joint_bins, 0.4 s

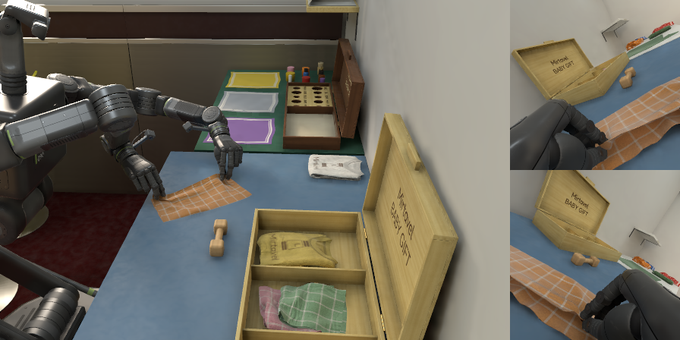R joints 116 -21 -122 105 -101 115 -5, 406 15 824, 44 -26 -86, 53 -70 49, 0, tips 18 41 125, 26 47 125, 6 44 123, -10 43 56, -22 42 51. L joints 69 49 -64 85 125 -41 -52, 583 139 823, 10 -51 -85, -47 73 -49, 0, tips 18 -42 124, 27 -49 125, 6 -44 123, -10 -43 56, -22 -42 51. Torso joints 183. Base. Camera 796 -1199 1561, -8 88 -47, 100 8 -1

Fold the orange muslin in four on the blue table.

125 142 142 134 123 126 125 160 126 88 135 129 159 131 128 158 131 128 127 132 128 127 131 145 128 114 129 112 120 154 166 126 169 135 129 96 130 128 98 131 128 129 133 128 129 132 128 128 128 128
